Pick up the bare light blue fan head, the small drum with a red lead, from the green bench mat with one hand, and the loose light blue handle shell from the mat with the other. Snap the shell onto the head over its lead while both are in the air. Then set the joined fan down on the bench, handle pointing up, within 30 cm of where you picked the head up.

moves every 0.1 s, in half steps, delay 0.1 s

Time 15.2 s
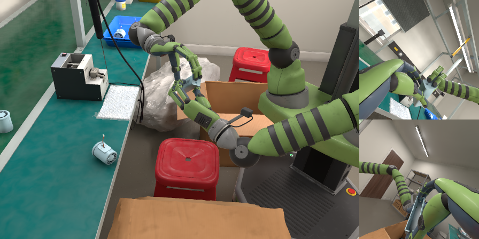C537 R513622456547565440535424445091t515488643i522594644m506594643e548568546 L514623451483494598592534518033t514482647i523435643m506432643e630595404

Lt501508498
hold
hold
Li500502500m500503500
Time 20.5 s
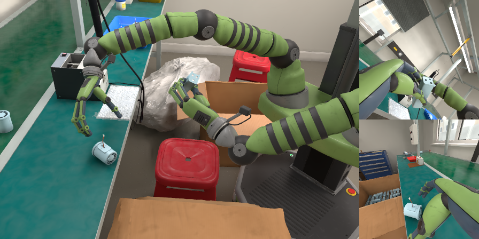C537 R446664455543582463438497422114t515477642i523606644m506605643e526607523 L514623453483493598592534518024t513478648i523438644m505438644e630595404

hold
hold
hold
hold
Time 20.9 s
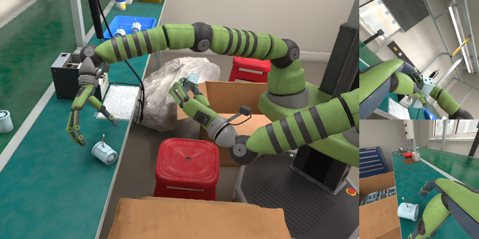C537 R444669453544582463435501424114t515477642i523606644m506605643e524614521 L514623453483493598592534518024t513478648i523438644m505438644e630595404

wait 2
R504496500
hold
Lt501488500i498511496m500505499
hold
Lt502483499i498516495m500511498
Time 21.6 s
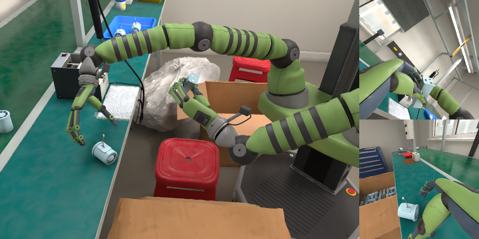C537 R444669453543582463435500424114t515477642i523606644m506605643e524614521 L514623453483493598592534518024t513477648i523438644m505437644e630595404

hold
hold
hold
hold
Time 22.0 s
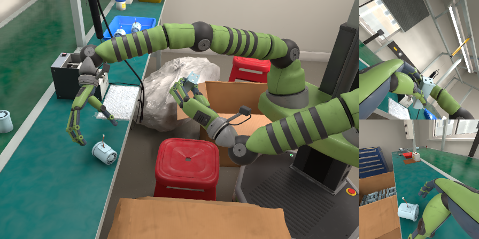C537 R444669453543582463435500424114t515477642i523606644m506605643e524614521 L514623453483493598592534518024t514478648i524439644m506439645e630595404

hold
R509510487499500502500t500507500i500494500m500494500
R514526473t500509503i500488500m500488500
R520540461t500513501i501488500m500488500
R523546463t500508499i501488500m500488500
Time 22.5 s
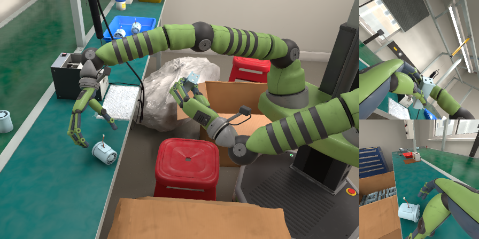C537 R445671450543582463435500424097t515484644i523596644m506596643e525614520 L514623453483493598592534518024t514478648i524439644m506439645e630595404

R524546470t500504498i500495500m500495500
R524540474i500495500m500495500e503502490
R523534480
R518526487t500505499i500498500
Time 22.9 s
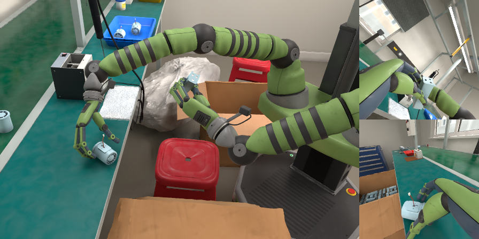C537 R448679444543582463435500424084t515488643i523587644m506588643e526614517 L514623453483493598592534518024t514478648i524439644m506439645e630595404

R513516493t500505501
Rt500503501i500498500m500499500
Rt500508503i499494500m500497500
Rt500502500i500499500m500499500
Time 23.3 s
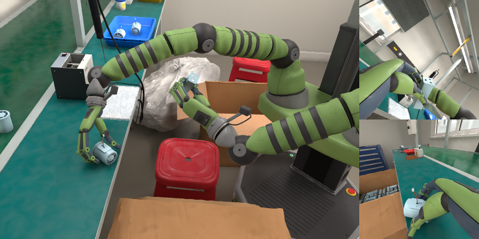C537 R450682443543582463435500424076t515494644i523585644m506586644e527613517 L514623453483493598592534518024t514478648i524439644m506439645e630595404

Ri500503500m500501500
Rt500499499i500497500m500497500
Rt500505501i500495500m500495500
Ri500495500
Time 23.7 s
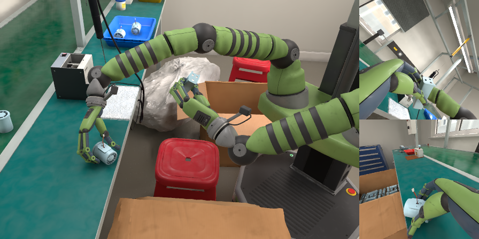C537 R450682443543582463435500424071t515497644i523582644m506583644e527613517 L514623453483493598592534518024t514478648i524439644m506439645e630595404

Rt500505501i500495500m500495500
Rt500505501i500495500m500495500
Rt500505501i500495500m500495500
Rt500499500i500501500m500495500
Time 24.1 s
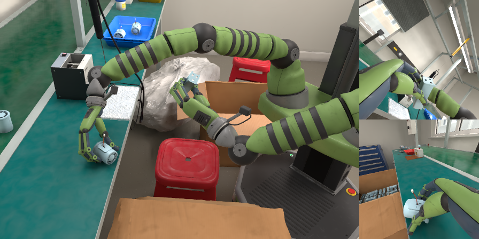C537 R450682443543582463435500424059t515503645i523577644m506577644e527613517 L514623453483493598592534518024t514478648i524439644m506439645e630595404

Rm500495500
Rt500505501i500495499m500499500
Rt500521503i499486498m500496499
Rt501534502i498480495m500492497
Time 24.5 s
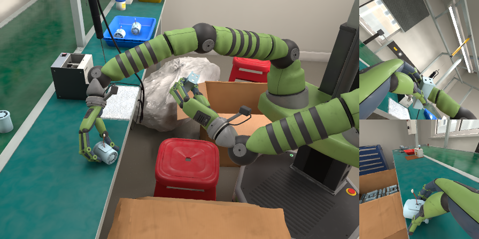C537 R450682443543582463435500424056t515504646i523576644m506574644e527613517 L514623453483493598592534518024t514478648i524439644m506439645e630595404

Rt501535501i498478494m500489496
Rt501533500i498474493m500485495
hold
Rm500484495
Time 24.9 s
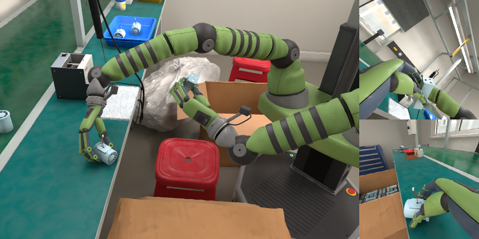C537 R450682443543582463435500424049t514512648i524576644m506575644e527613517 L514623453483493598592534518024t514478648i524439644m506439645e630595404

Rt503530500i497474492
Lt503482499m500510496
hold
R504496500 L501498498
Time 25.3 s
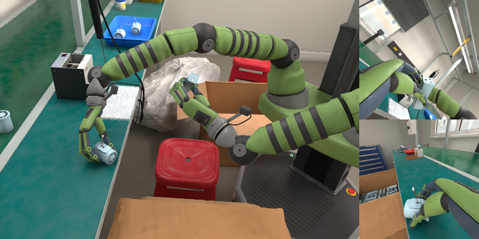C537 R450682443543582463435500424047t515514649i524576644m506575644e527613517 L514623453483493598592534518024t514478647i524439644m506439645e630595404

R505482498 L489498481496492495500
R507464495 L476498463490482493500
R509442491 L460496442486472488500
R511428488 L450496430482466486500
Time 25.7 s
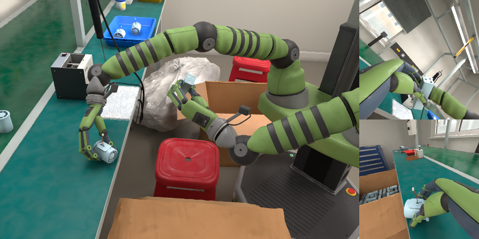C537 R450679443543582463435500424046t515514649i523576644m506575645e527612517 L511624449478497597592532522024t515478647i524439645m506439645e630594404

R515420483498506504500 L443496422480462483500
R520416479497512505500 L441496421478460482500t501480500i497516494
R525424477497520510500 L441496423478460482500t502476499i497519493m500511495
R525434477499524511500 L441496423477460484500t502473498i497521491m500512494
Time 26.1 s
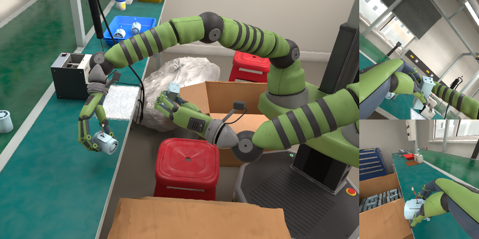C537 R452667440540583460432498427046t515514649i523575644m506575645e531603516 L500624436458511590589527538023t515478647i523439645m506439645e632591406

R524448479498526513500 L441498423479460485500t502471497i497522490m500513494
R524456479498526513500 L440498424477458484500
R523462480497528514500 L437498425477458484500i496521491
R523464480498528513500 L434496431477460484500
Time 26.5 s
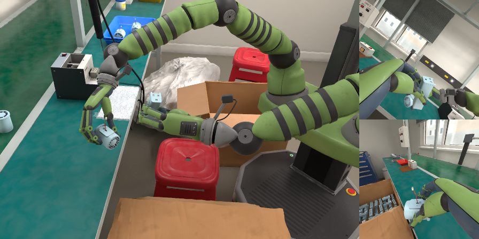C537 R455658435527585454422492438046t515514649i523575644m506575645e540588516 L488625422441527576580525554023t514477647i524439645m506439645e630588410

R522466482498528513500 L425500449479460485500
R522470482498524513500 L419502474480464486500
R520472483499522511500 L424506517488474489500
R518478487498518508500 L439508545
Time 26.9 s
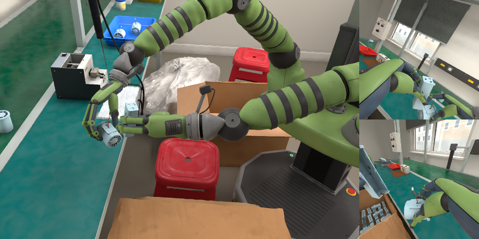C537 R458653432514585450414485451046t515514649i523575644m506575645e549578516 L475627413429541558570525567023t514477647i523439645m506439645e624590416

R511484492 L463506546
Rt503527499 Lt502475499i497520492m500512495
Lt502483500i498516494m500510496
R503496499
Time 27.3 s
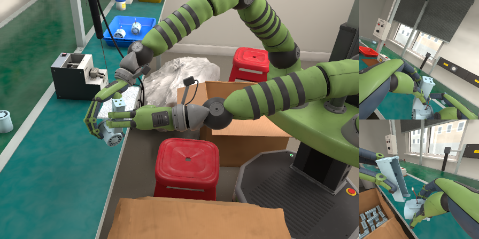C537 R459651430508585448411482457046t515514649i523575644m506575645e553574516 L468628419428543555567525569023t514477647i523439645m506439645e618593422

hold
Li498515494
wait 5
L500504509501494498500
L496512516504486497500
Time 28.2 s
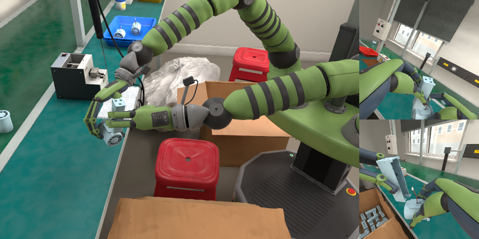C537 R459651430508585448411483457047t515513648i523575644m506575645e553574516 L468628419428543554567525570024t515478647i523439645m506439645e618593422

L493514523505480496500
L488512528505480496500t501481499i498516493
L486504529505484496500t501477499i497518492m500511495
L483500529504490497500t501473498i497520491m499513494
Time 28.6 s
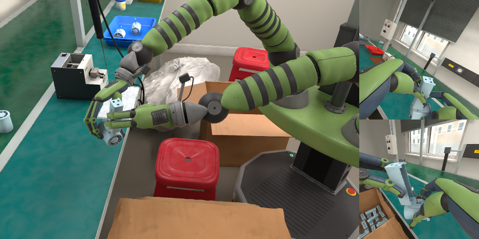C537 R459651430508585448411483457047t515513648i523575644m506575645e553574516 L466630422424543548561521577024t514478647i524439645m506439645e615590432

L484498528t502472498
L490500520t502481500i498516494m500510496
L495506509t502483500i497515494
L499508502
